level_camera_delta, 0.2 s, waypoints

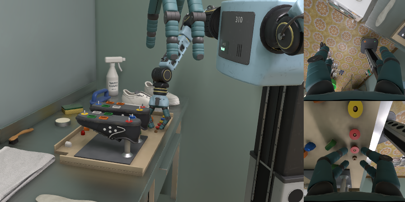R 38 479 1246, -6 97 -25, 97 0 -23, 28, tips 19 -22 131, 19 22 131, -19 22 131, -19 -22 131. L 33 52 486, 0 100 0, -23 0 97, 112, tips 19 66 131, 19 -66 131, -19 -66 131, -19 66 131. Base. Camera 1413, 1 28 96, 100 -3 0

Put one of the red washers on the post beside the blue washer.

R500502500500500500499t500499500i500500500m500500500r500500500 L500500500 B500500500
